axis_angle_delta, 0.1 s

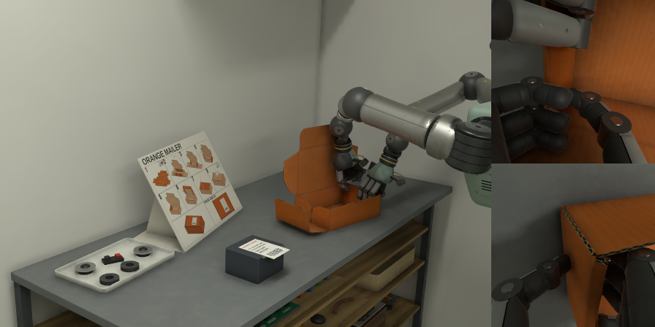R 547 -82 36, 22 27 -94, 5 96 28, 7, tips 0 -10 141, 23 15 146, 0 15 145, -23 15 146. L 627 -60 78, -1 -25 -97, 11 96 -25, 0, tips 0 -1 145, 23 -11 108, 0 -11 108, -23 -11 108. Base. Camera -543 1649 721, 67 -69 -27, -71 -70 2

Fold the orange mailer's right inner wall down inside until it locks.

right position: 0.0 0.0 -0.2; rotation: -0.38 0.82 -0.43 0.1; gripper: 0.0; thumb: 0.0 1.4 -0.7; index: 0.0 -1.0 -0.4; middle: 0.0 -1.0 -0.4; ring: 0.0 -1.1 -0.4
left position: 0.1 -0.2 -0.8; rotation: 0.99 -0.17 -0.04 0.6; thumb: 0.0 0.0 0.0; index: 0.0 0.0 0.0; middle: 0.0 0.0 0.0; ring: 0.0 0.0 0.1
base: 0.0 0.0 0.0
